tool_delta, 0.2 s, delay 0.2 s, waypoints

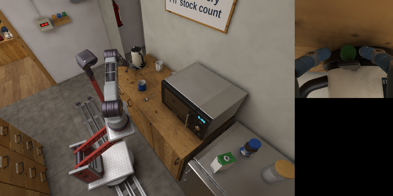R -238 1065 1422, 46 71 53, -76 1 65, 42, tips 18 -26 144, 18 32 147, -18 102 129, -18 -101 129. Base. Camera 1978, -7 75 65, 100 9 0

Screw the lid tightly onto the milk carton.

R499500502499500499499t500500500i500500500m500500500r500498499 B501500500
